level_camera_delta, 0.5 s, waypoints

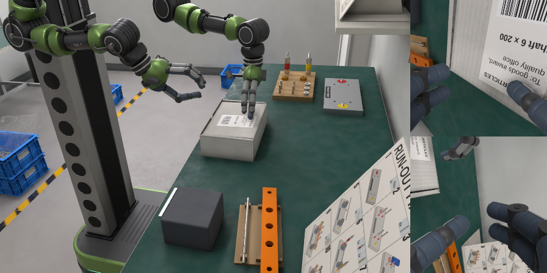R -46 381 899, 93 36 -8, 35 -93 -12, 17, tips 0 -18 145, 12 16 147, -12 17 147. L 101 503 981, -15 75 -65, 17 66 73, 54, tips 0 36 145, 12 -35 146, -12 -35 146. Base. Camera 1417, -3 51 86, 100 7 0

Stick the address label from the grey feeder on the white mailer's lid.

R472522523500502500518t500487500i500513500m500513500 L501484502500501501532t500528498i500487500m500487500 B500500500
